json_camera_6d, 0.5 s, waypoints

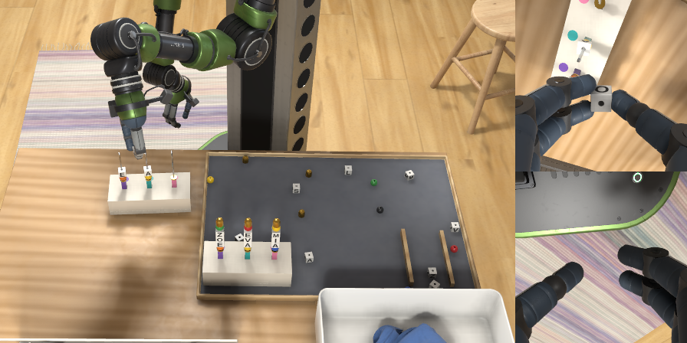R -244 -167 2338, -3 68 73, -62 56 -55, 27, tips 0 -23 145, 12 22 147, -12 22 147. L -248 -49 1527, -2 69 73, 33 69 -64, 10, tips 0 15 145, 12 -13 146, -12 -12 146. Base. Camera 2102, 2 -68 -73
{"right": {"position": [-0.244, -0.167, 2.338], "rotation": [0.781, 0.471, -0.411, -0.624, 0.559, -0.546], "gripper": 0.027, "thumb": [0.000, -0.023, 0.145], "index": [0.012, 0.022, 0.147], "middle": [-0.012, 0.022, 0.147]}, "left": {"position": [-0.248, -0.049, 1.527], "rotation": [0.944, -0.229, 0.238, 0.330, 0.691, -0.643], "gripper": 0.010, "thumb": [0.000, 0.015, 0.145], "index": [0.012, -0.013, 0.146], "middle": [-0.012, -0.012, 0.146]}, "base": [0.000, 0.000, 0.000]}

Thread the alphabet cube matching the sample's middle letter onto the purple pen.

{"right": {"position": [-0.244, -0.167, 2.338], "rotation": [0.781, 0.472, -0.410, -0.624, 0.559, -0.546], "gripper": 0.027, "thumb": [0.000, -0.023, 0.146], "index": [0.012, 0.021, 0.147], "middle": [-0.012, 0.021, 0.147]}, "left": {"position": [-0.308, -0.063, 1.542], "rotation": [0.993, -0.071, 0.096, 0.117, 0.723, -0.680], "gripper": 0.000, "thumb": [0.000, 0.006, 0.142], "index": [0.012, -0.006, 0.144], "middle": [-0.012, -0.006, 0.144]}, "base": [0.000, 0.000, 0.000]}
